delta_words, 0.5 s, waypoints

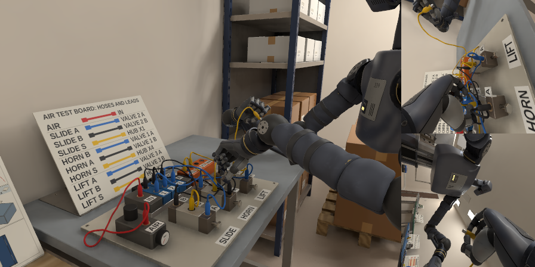R 197 201 983, -8 5 -100, 76 -64 -9, 0, tips 19 35 106, 19 55 106, 7 45 63, -10 43 56, -22 42 51. L 53 326 755, -60 80 -3, 9 2 -100, 12, tips 18 -28 107, 18 -66 108, 6 -43 74, -10 -41 66, -21 -39 59. Base. Camera 1251, 0 25 97, 100 0 0

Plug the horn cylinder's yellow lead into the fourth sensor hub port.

R right 0 close 1t503519490i504482487m500500500r500500500l501499501 L right 32 up 45 away 27 tipaway 5 cw 11 tipright 14 open 1t499501500i500499500m500500501r500500500l500500499
